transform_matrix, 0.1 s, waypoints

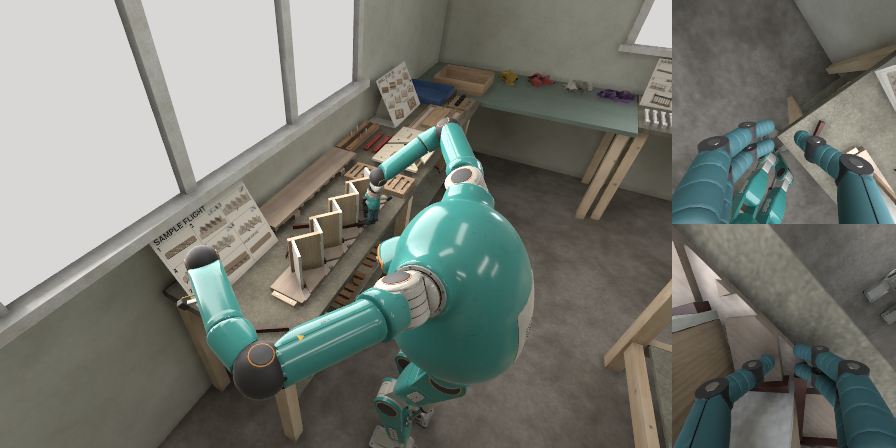R 429 -384 37, 18 -6 -98, -73 67 -17, 20, tips 0 -19 145, 12 18 147, -12 18 147. L 447 405 237, -1 1 -100, 76 -65 -1, 21, tips 0 20 146, 12 -19 147, -12 -18 146. Base. Camera -98 733 1064, 40 -65 -65, -86 -52 -1
right matrix: -0.663 -0.727 0.182 0.429 -0.745 0.665 -0.055 -0.384 -0.081 -0.172 -0.982 0.037; gripper: 0.020; thumb: 0.000 -0.019 0.145; index: 0.012 0.018 0.147; middle: -0.012 0.018 0.147
left matrix: 0.650 0.760 -0.007 0.447 0.760 -0.650 0.011 0.405 0.004 -0.013 -1.000 0.237; gripper: 0.021; thumb: 0.000 0.020 0.146; index: 0.012 -0.019 0.147; middle: -0.012 -0.018 0.146
base: 0.000 0.000 0.000

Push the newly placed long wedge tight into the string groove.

right matrix: -0.663 -0.726 0.183 0.438 -0.745 0.665 -0.055 -0.374 -0.082 -0.173 -0.982 0.036
left matrix: 0.648 0.762 -0.007 0.447 0.762 -0.648 0.011 0.404 0.004 -0.012 -1.000 0.237; gripper: 0.022; middle: -0.012 -0.017 0.146
